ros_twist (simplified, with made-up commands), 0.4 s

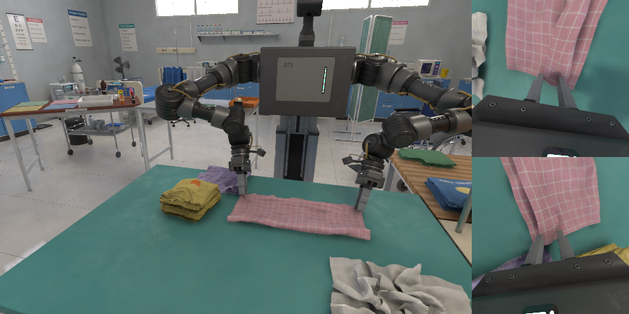R 412 -193 805, 48 16 -86, 88 -12 46, 28. L 442 198 806, 44 -23 -87, -89 2 -46, 28. Base. Camera 1242 -55 1277, -91 -18 -37, -19 98 0

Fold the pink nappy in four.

right_twist: {linear: {x: -0.022, y: 0.002, z: 0.035}, angular: {x: 0.03, y: 0.20, z: 0.02}}
right_gripper: {position: 0.031}
left_twist: {linear: {x: -0.024, y: 0.003, z: 0.036}, angular: {x: 0.01, y: 0.17, z: -0.02}}
left_gripper: {position: 0.029}
cmd_vel: {linear: {x: 0.000, y: 0.000}, angular: {z: 0.000}}
